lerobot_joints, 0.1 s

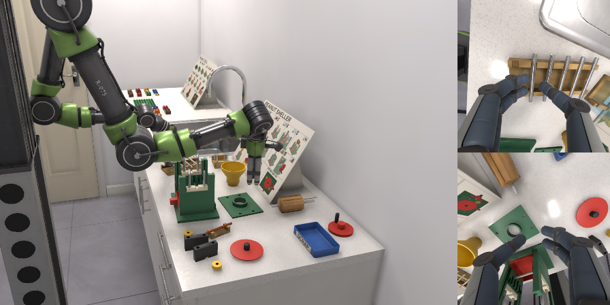R joints 2 14 92 36 -89 117, 578 -169 151, 0 0 -100, -41 -91 0, 24, tips 0 -21 145, 12 20 147, -12 20 147. L joints 2 -25 111 -14 -38 -162, 401 254 47, 17 4 -99, 96 22 17, 15, tips 0 17 146, 12 -15 146, -12 -15 147. Torso joints 839. Base. Camera 124 -1182 709, 31 86 -39, 94 -33 3
{"right_j1.pos": 1.6, "right_j2.pos": 14.2, "right_j3.pos": 91.8, "right_j4.pos": 36.5, "right_j5.pos": -88.7, "right_j6.pos": 117.3, "right_grip.pos": 19, "right_thumb_x.pos": 0.0, "right_thumb_y.pos": -21.0, "right_thumb_z.pos": 145.0, "right_index_x.pos": 11.5, "right_index_y.pos": 20.1, "right_index_z.pos": 146.7, "right_middle_x.pos": -11.5, "right_middle_y.pos": 20.3, "right_middle_z.pos": 146.8, "left_j1.pos": 2.3, "left_j2.pos": -25.1, "left_j3.pos": 111.3, "left_j4.pos": -13.7, "left_j5.pos": -37.6, "left_j6.pos": -162.2, "left_grip.pos": 12, "left_thumb_x.pos": 0.0, "left_thumb_y.pos": 17.0, "left_thumb_z.pos": 145.9, "left_index_x.pos": 11.5, "left_index_y.pos": -15.1, "left_index_z.pos": 146.4, "left_middle_x.pos": -11.5, "left_middle_y.pos": -15.4, "left_middle_z.pos": 146.6, "t1.pos": 839.4, "forward.pos": 0.0, "left.pos": 0.0, "turn_left.pos": 0.0}

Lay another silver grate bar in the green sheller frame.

{"right_j1.pos": 1.6, "right_j2.pos": 14.2, "right_j3.pos": 91.8, "right_j4.pos": 36.5, "right_j5.pos": -88.7, "right_j6.pos": 117.3, "right_grip.pos": 19, "right_thumb_x.pos": 0.0, "right_thumb_y.pos": -20.4, "right_thumb_z.pos": 144.9, "right_index_x.pos": 11.5, "right_index_y.pos": 20.2, "right_index_z.pos": 146.6, "right_middle_x.pos": -11.5, "right_middle_y.pos": 19.7, "right_middle_z.pos": 146.7, "left_j1.pos": 2.3, "left_j2.pos": -24.6, "left_j3.pos": 107.8, "left_j4.pos": -14.7, "left_j5.pos": -34.6, "left_j6.pos": -160.9, "left_grip.pos": 12, "left_thumb_x.pos": 0.0, "left_thumb_y.pos": 17.2, "left_thumb_z.pos": 145.9, "left_index_x.pos": 11.5, "left_index_y.pos": -14.8, "left_index_z.pos": 146.3, "left_middle_x.pos": -11.5, "left_middle_y.pos": -15.5, "left_middle_z.pos": 146.5, "t1.pos": 839.5, "forward.pos": 0.2, "left.pos": 0.0, "turn_left.pos": 0.0}
